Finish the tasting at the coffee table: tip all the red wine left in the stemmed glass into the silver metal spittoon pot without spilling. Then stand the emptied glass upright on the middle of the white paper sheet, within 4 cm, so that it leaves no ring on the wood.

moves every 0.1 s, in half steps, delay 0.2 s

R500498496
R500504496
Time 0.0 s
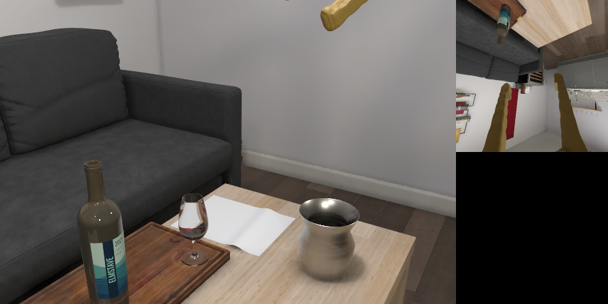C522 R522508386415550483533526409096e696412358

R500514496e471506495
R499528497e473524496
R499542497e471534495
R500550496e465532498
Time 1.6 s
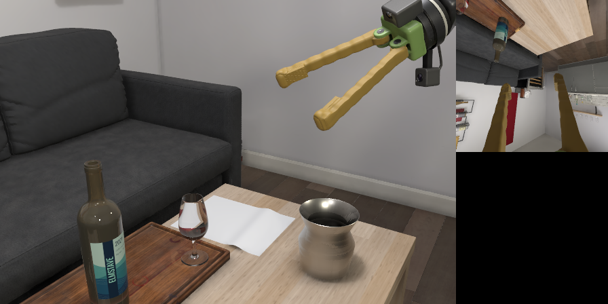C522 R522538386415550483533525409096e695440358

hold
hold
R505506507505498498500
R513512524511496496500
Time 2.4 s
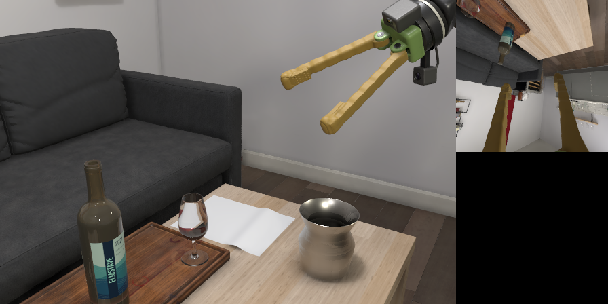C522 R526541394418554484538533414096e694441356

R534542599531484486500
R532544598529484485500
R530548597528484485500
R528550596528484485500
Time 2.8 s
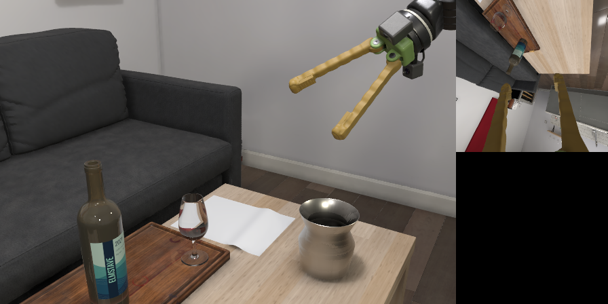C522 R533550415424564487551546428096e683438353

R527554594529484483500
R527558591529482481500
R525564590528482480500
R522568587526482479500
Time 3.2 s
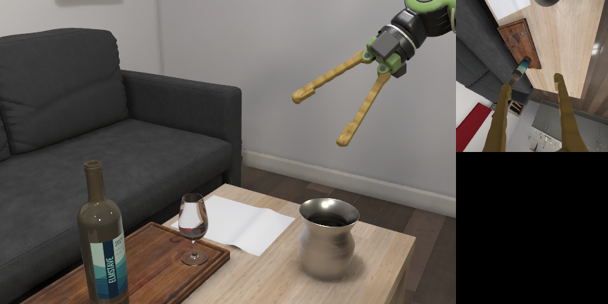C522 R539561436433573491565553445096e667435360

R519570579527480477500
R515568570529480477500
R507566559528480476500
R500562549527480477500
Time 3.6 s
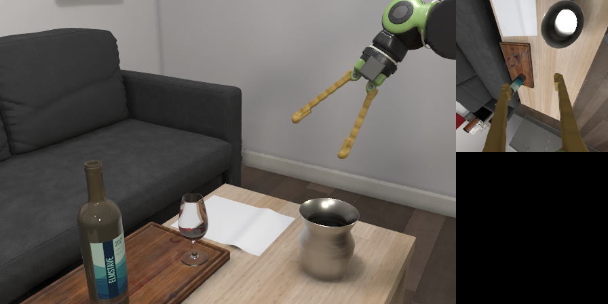C522 R543576454444583497579551466096e652435375

R494558539527480477500
R489552530527480477500
R480544522526480479500
R473538514527480482500
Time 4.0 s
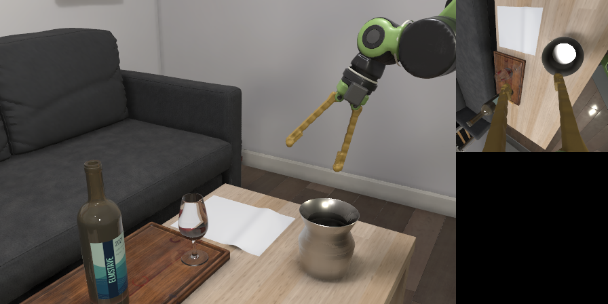C522 R543590465458591506590542489096e640437388

R466532506527478482500
R460526500528478485500
R453518490527478486500
R446512482529476487500
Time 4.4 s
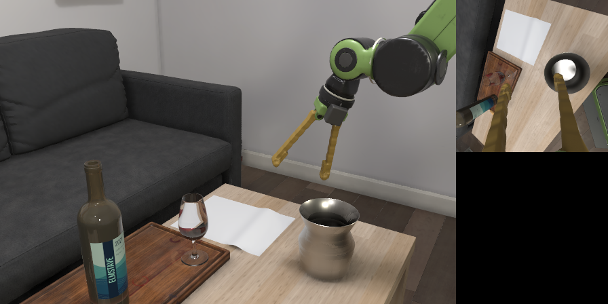C522 R536598468469593519595530511096e629440394

R438506476528476489500
R433500469529476492500
R427496462528476494500
R422494455529474496500
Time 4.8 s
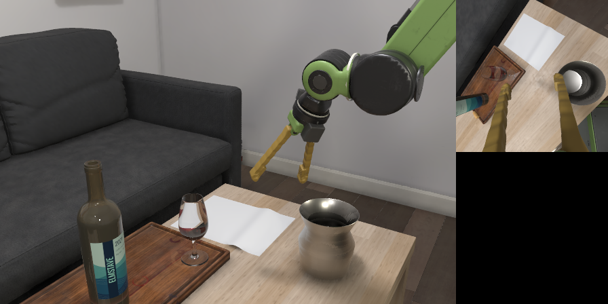C522 R524601464472590533593516533096e619443394

R415496451528474498500
R409500453524474501500
R411512468519478503500
R427522486513486502500
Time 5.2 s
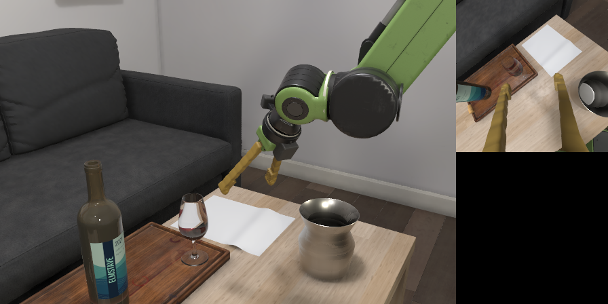C522 R506600454467582546585504552096e609446390

R452524499506492501500
R475518506
R491508505
hold
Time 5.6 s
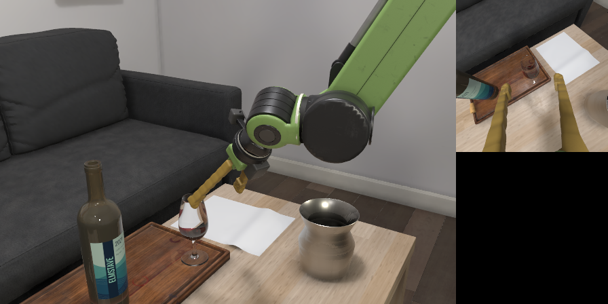C522 R492605452462578550580500560096e597452389

hold
hold
hold
hold
hold
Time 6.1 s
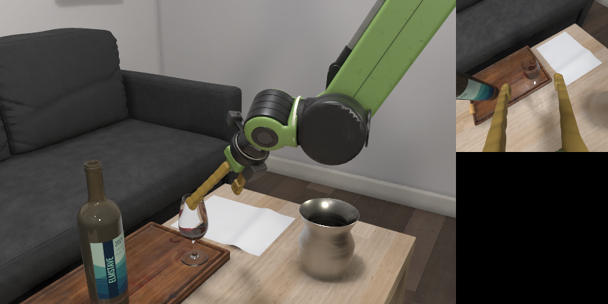C522 R491606452462578549580500561096e596453390

R499496497
hold
hold
hold
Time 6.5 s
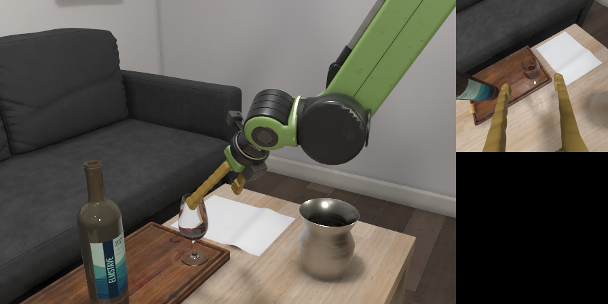C522 R491605452462578549580500561096e596453390

R495512506
R488526514
R477544524
R472556531
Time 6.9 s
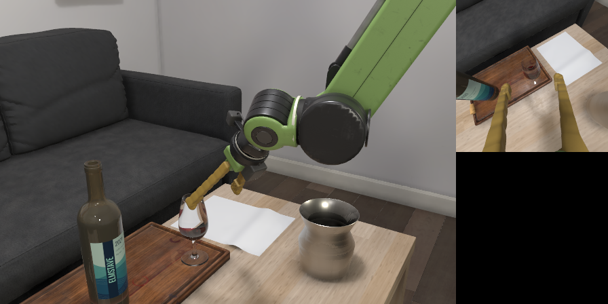C522 R491606453462578549580500561096e595453391

R468564538
R473560538503500499500
R474554534
R477546529
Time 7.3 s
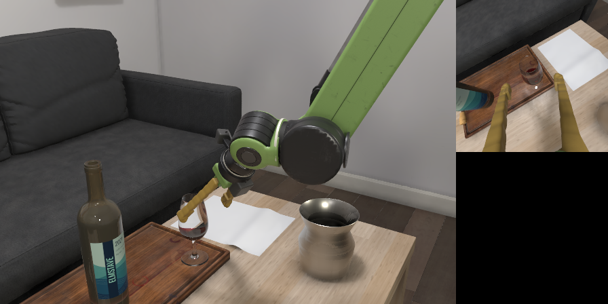C522 R485618460462578550580500561096e584462397

R482538522
R485530517
R489520513
R494512508
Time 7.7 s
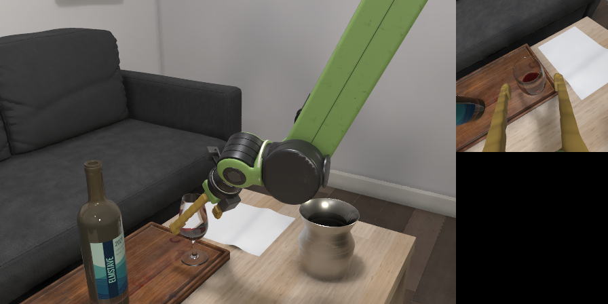C522 R480629467462578550580499561096e575472403

hold
hold
R499498497500500500461
hold
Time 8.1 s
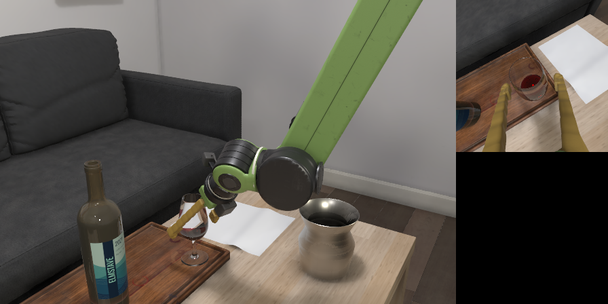C522 R478632469462578550580499561096e572475405

hold
hold
hold
hold
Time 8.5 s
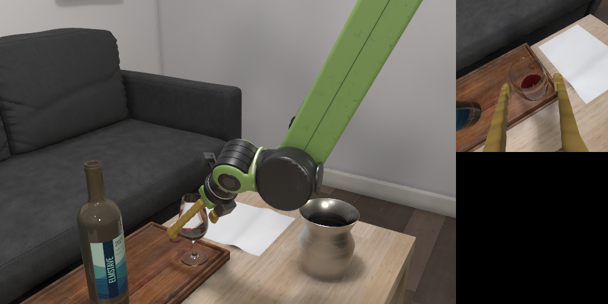C522 R478632469462578550580499561091e572475405

hold
hold
hold
hold
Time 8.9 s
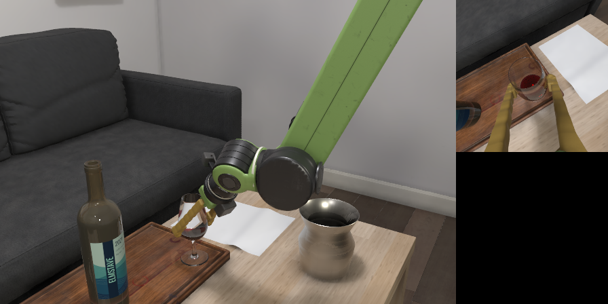C522 R478632469462578550580499561068e572475405

hold
hold
R501488498500502500500
R504474500500504500500
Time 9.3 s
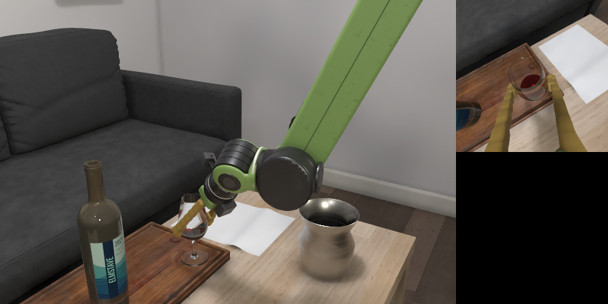C522 R478632469462578550580500561067e572475405

R521450502498512499500
R538434503495522497500
R551436501492528498500
R558450500490534497500
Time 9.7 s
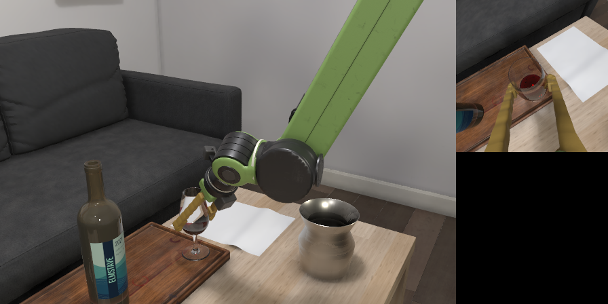C522 R480627469465579551582500557067e576471403

R563462495486534497500
R564470492483534498500
R564476487480534499500
R563480484479532498500
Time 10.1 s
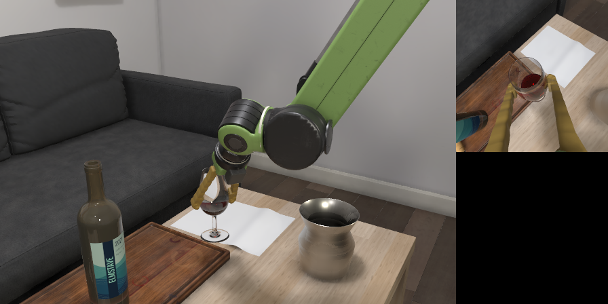C522 R492616469478584550593502536067e586461400

R563484484478530500500
R562486483477530502500
R561488481476528504500
R562490479475528506500
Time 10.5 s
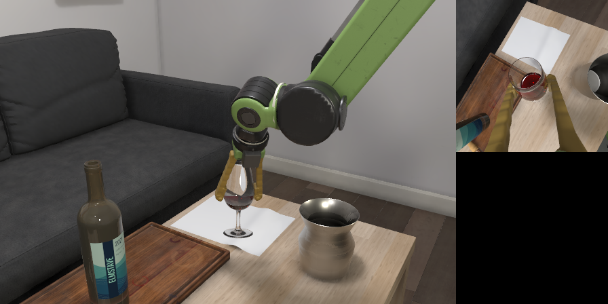C522 R506612466490591540599506512067e595455399

R560492478474528507500
R558494477473526509500
R556496476474524512500
R553496473474524512500
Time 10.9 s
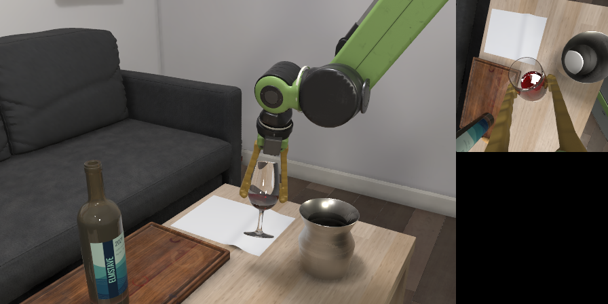C522 R520610462492597524599511489067e605450399

R551496474473522514500
R548496475471520515500
R546498474471518515500
R542498474472516515500
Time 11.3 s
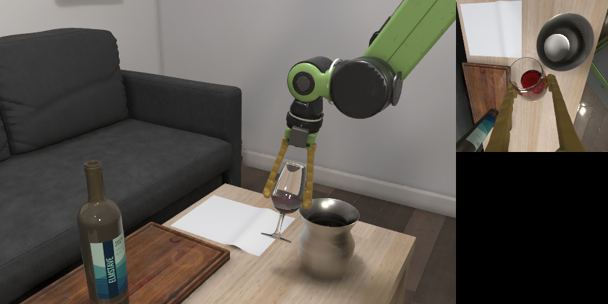C522 R532610457486599507594516469067e614446400

R533498478475512514500
R525498481477506511500
R515500487483502507500
R508500493491502505500
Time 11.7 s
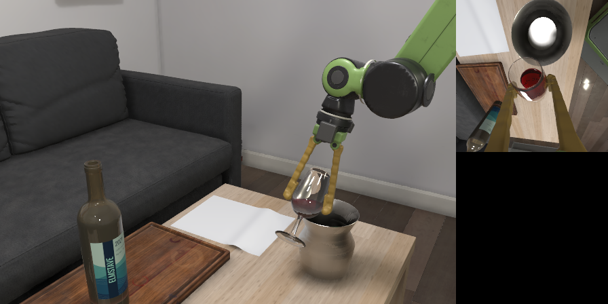C522 R541610452474596488587519455067e620445403

R502498496496500500500
hold
hold
R501498498
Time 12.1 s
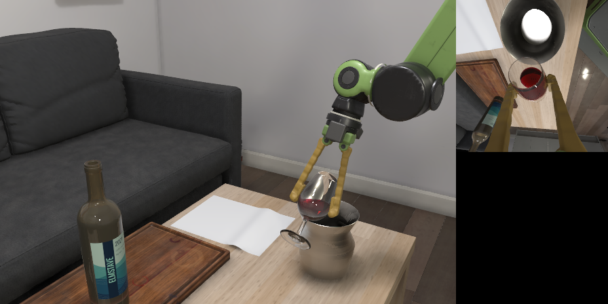C522 R543610450470593480586517452067e621445405

hold
R499498497496502503500
R497496496491504505500
R496496498483506507500
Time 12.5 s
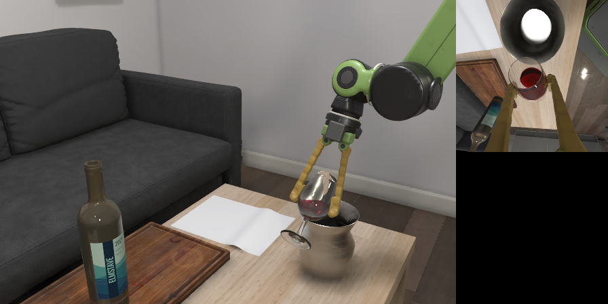C522 R543610450470593480586517452067e621445405

R495496497477506511500
R497494496473506514500
R497492496474506512500
R496492498475506510500
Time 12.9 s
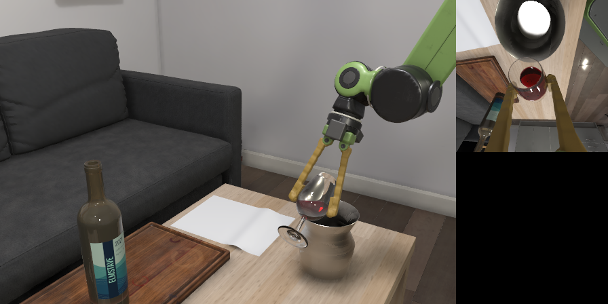C522 R542610450464589471583516447067e620447410

R496492498478504509500
R498492499479504510500
R500492500479504510500
R500490500479504510500
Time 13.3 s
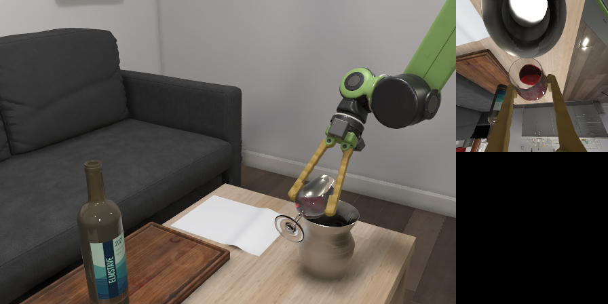C522 R541609450456579457580512441067e618451418

R499490502480504508500
R500490500480504508500
R499488502481502511500
R499486502481502511500
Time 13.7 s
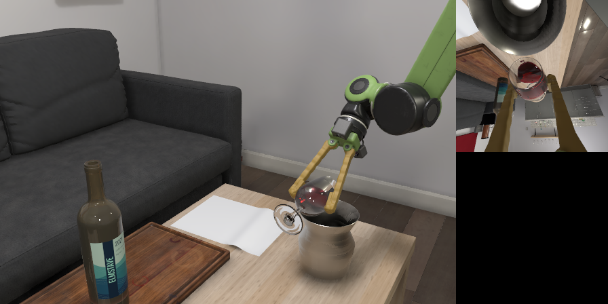C522 R541608450449568447577508437067e617455425

R501488503479502510500
R503486504479502510500
R501486503481502511500
R501486503481502511500
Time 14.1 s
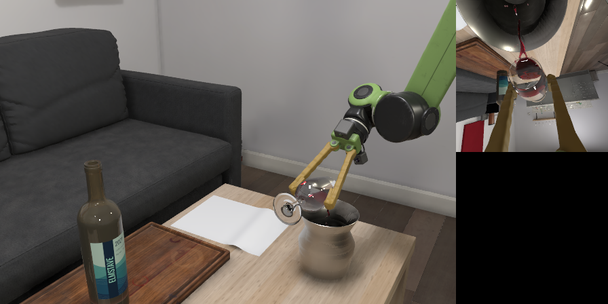C522 R541605451443555439575504434067e617459433

R503486504479502510500
R503484504479502510500
R505482504479502512500
R505480507477502515500
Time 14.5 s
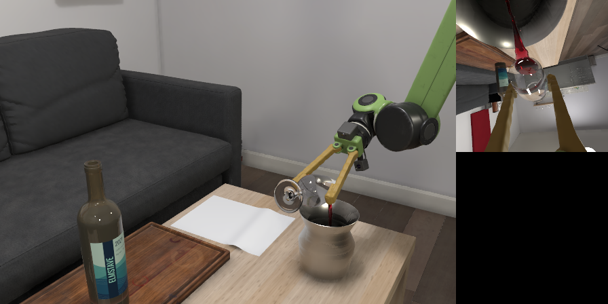C522 R541603452438541433574500432067e616465440

R505478507474500516500
R505478507474500516500
R507478508477500515500
R506482505483500512500
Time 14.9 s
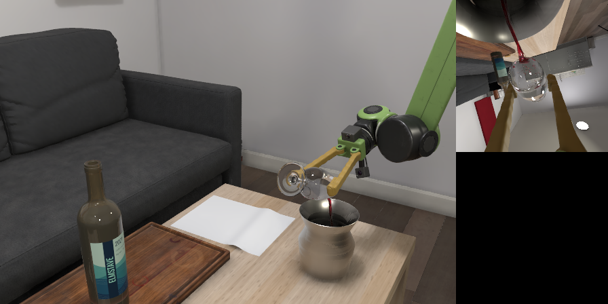C522 R542599454434523428573496432067e615472448

R504488502489500508500
hold
hold
hold
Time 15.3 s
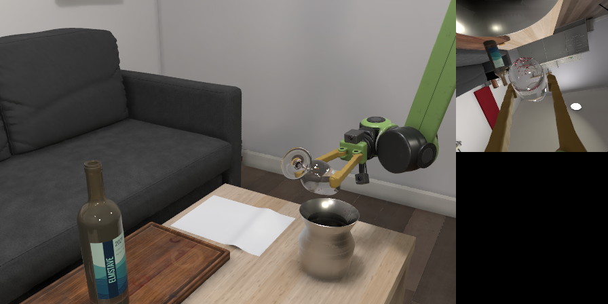C522 R544595455432507427573493432067e614477454

hold
hold
hold
hold
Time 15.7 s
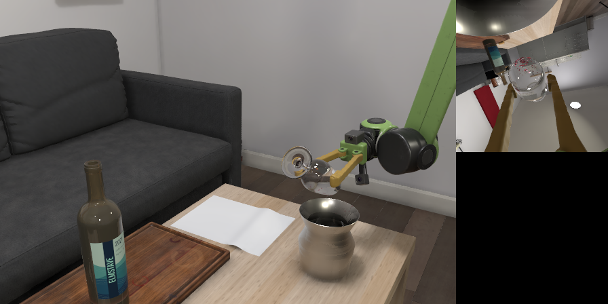C522 R544595455432506427573493432067e614478454

hold
hold
hold
hold
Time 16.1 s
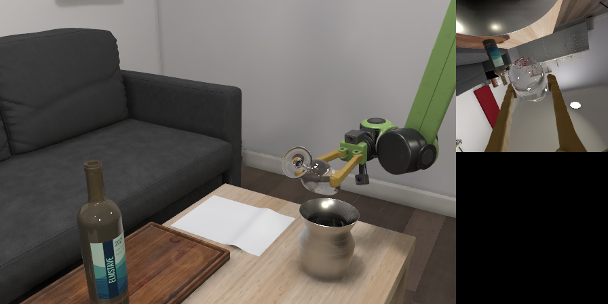C522 R544595455432506427573493432067e614478454

hold
hold
hold
hold
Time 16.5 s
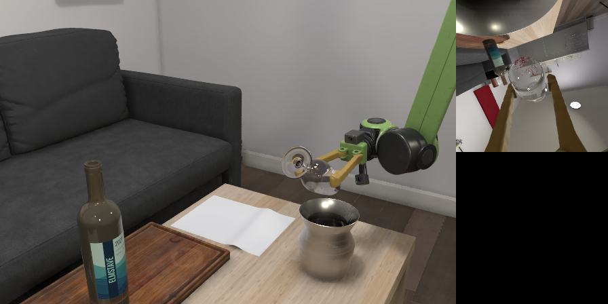C522 R544595455432506427573493432067e614478454

hold
hold
hold
hold
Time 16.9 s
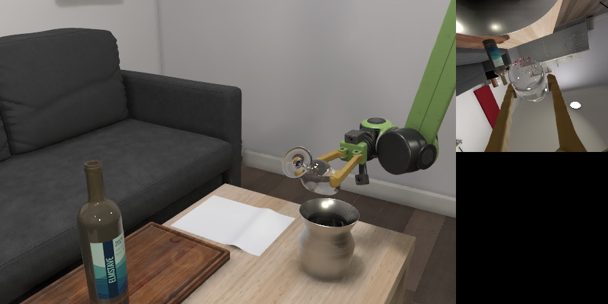C522 R544595455432506427573493432067e614478454

hold
hold
hold
hold
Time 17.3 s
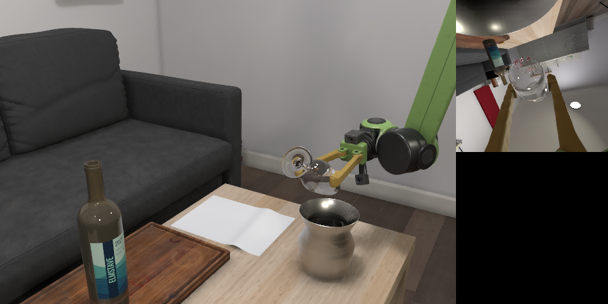C522 R544595455432506427573493432067e614478454

hold
hold
hold
hold
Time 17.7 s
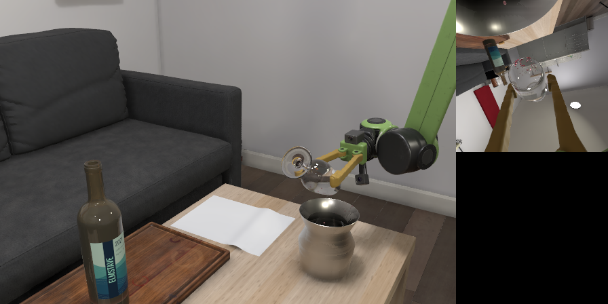C522 R544595455432506427573493432067e614478454

hold
hold
hold
hold
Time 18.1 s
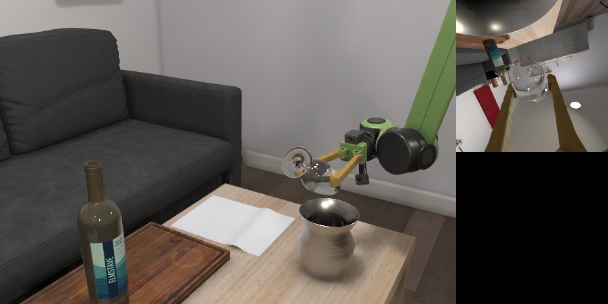C522 R544595455432506427573493432067e614478454

hold
hold
hold
hold
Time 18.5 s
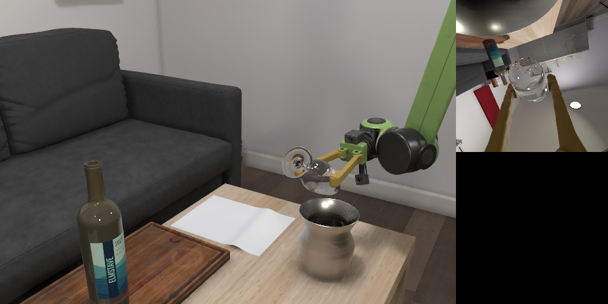C522 R544595455432506427573493432067e614478454

hold
hold
hold
hold
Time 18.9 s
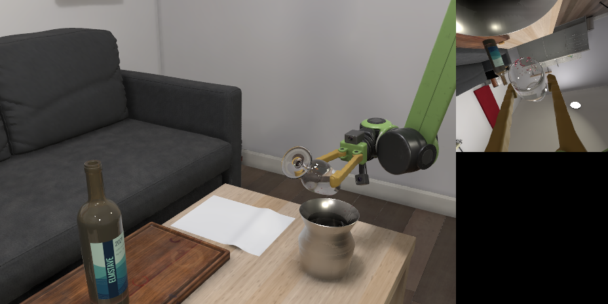C522 R544595455432506427573493432067e614478454

hold
hold
hold
hold
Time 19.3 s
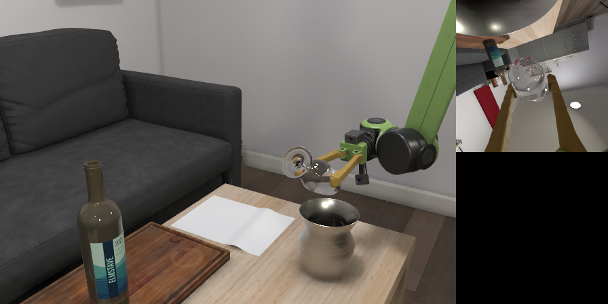C522 R544595455432506427573493432067e614478454

hold
hold
hold
hold
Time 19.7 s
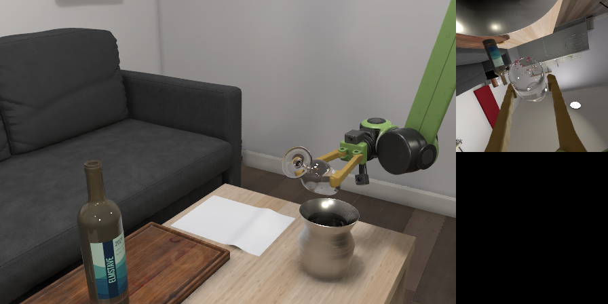C522 R544595455432506427573493432067e614478454

hold
hold
hold
hold
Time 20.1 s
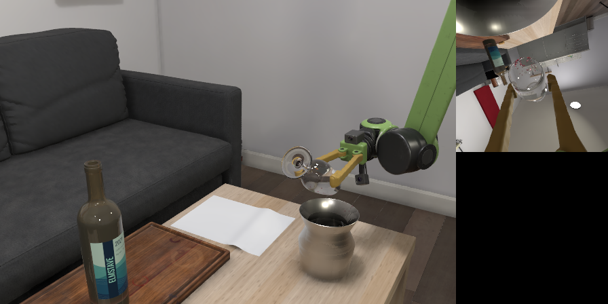C522 R544595455432506427573493432067e614478454

hold
hold
hold
hold
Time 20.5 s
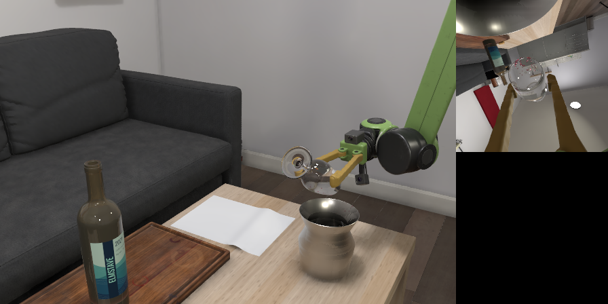C522 R544595455432506427573493432067e614478454

hold
hold
hold
hold
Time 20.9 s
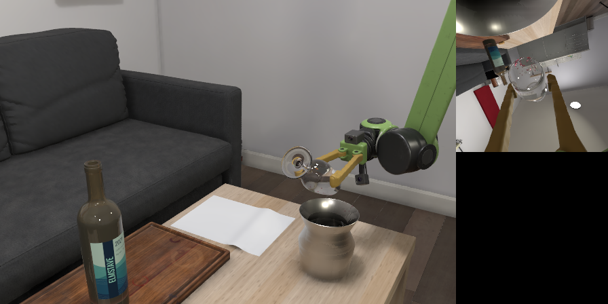C522 R544595455432506427573493432067e614478454

hold
hold
hold
hold
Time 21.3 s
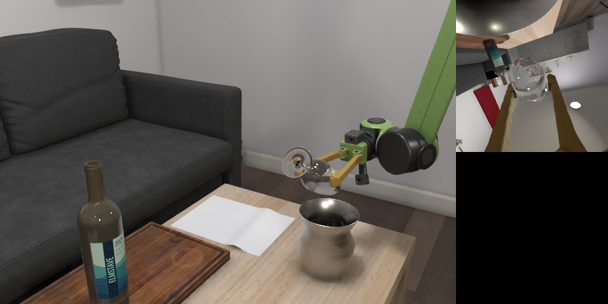C522 R544595455432506427573493432067e614478454

hold
hold
hold
R499500497504498495500
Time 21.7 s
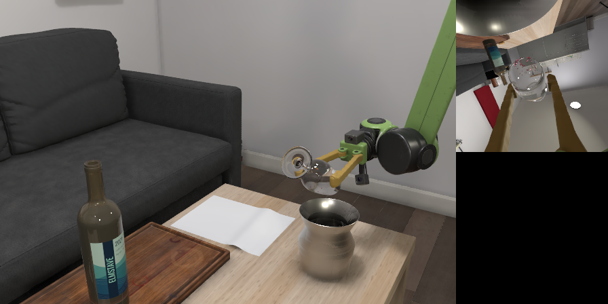C522 R544595455432506427573493432067e614478454

R499504497509498491500
R499506493514496485500
R498508490521496479500
R498508490525494477500
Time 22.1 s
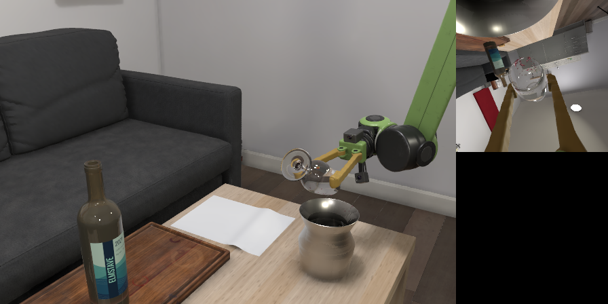C522 R543596455433511426574493433067e615476452

R499506493526494475500
R499506493528492476500
R500504491528490476500
R500502496527490477500
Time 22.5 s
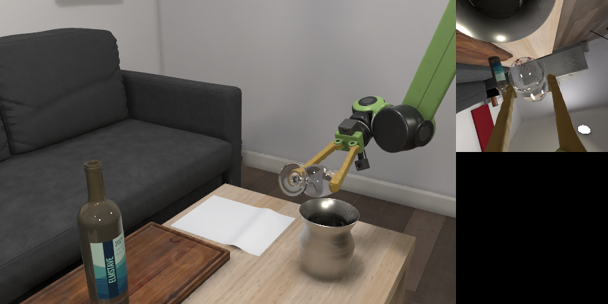C522 R543598453441534427575491435067e616466442

R500500496528490478500
R499498497528490478500
R498496499528490478500
R497496501529488481500
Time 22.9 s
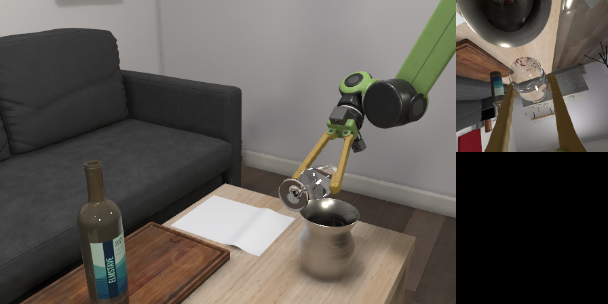C522 R543599452455558432579491439067e618457429

R499494502529488481500
R497494505529488481500
R494494508530486484500
R492494512530486484500
